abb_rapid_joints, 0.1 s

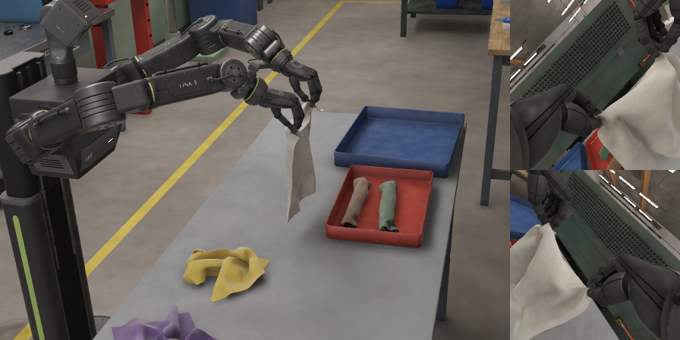R joints 120 22 -110 71 95 -42 30, 683 -38 1131, 25 12 -96, 87 42 28, 0, tips 13 38 103, 19 49 106, 4 42 104, -11 40 102, -24 41 92. L joints 118 33 -105 79 79 -52 43, 682 127 1131, 28 -6 -96, -94 20 -28, 0, tips 12 -39 102, 18 -49 106, 3 -44 104, -11 -42 103, -23 -44 92. Torso joints 658. Base. Camera 1123 -1535 1757, -31 85 -43, 95 32 -5
T_ROB_R: MoveAbsJ [119.5,21.8,-110.2,71.4,94.9,-42.0,29.7], vmax, fine, tool0;
T_ROB_R: g_MoveTo 0.0;
T_ROB_R: Set_thumb [12.7,38.1,102.6];
T_ROB_R: Set_index [18.9,48.6,106.3];
T_ROB_R: Set_middle [3.8,42.4,103.9];
T_ROB_R: Set_ring [-10.7,40.2,102.3];
T_ROB_R: Set_little [-23.6,41.3,91.7];
T_ROB_L: MoveAbsJ [117.5,32.9,-104.5,79.4,78.8,-51.5,43.0], vmax, fine, tool0;
T_ROB_L: g_MoveTo 0.0;
T_ROB_L: Set_thumb [11.6,-39.5,102.0];
T_ROB_L: Set_index [18.2,-49.4,105.8];
T_ROB_L: Set_middle [3.1,-43.9,103.6];
T_ROB_L: Set_ring [-10.9,-42.0,102.5];
T_ROB_L: Set_little [-23.4,-44.0,92.0];
Set_torso [658.1];
Set_base [0.0,0.0,0.0];

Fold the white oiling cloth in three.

T_ROB_R: MoveAbsJ [117.7,18.6,-110.7,65.3,95.2,-39.0,27.8], vmax, fine, tool0;
T_ROB_R: Set_thumb [14.9,50.0,97.5];
T_ROB_R: Set_index [17.1,35.5,101.3];
T_ROB_R: Set_middle [4.0,41.7,103.5];
T_ROB_L: MoveAbsJ [116.1,31.5,-105.1,74.1,79.4,-47.2,39.5], vmax, fine, tool0;
T_ROB_L: Set_thumb [14.6,-50.4,97.0];
T_ROB_L: Set_index [17.0,-38.2,101.5];
T_ROB_L: Set_middle [3.3,-42.7,102.9];
T_ROB_L: Set_ring [-10.9,-42.4,102.6];
T_ROB_L: Set_little [-23.3,-44.0,92.0];
Set_base [0.1,0.1,0.0];
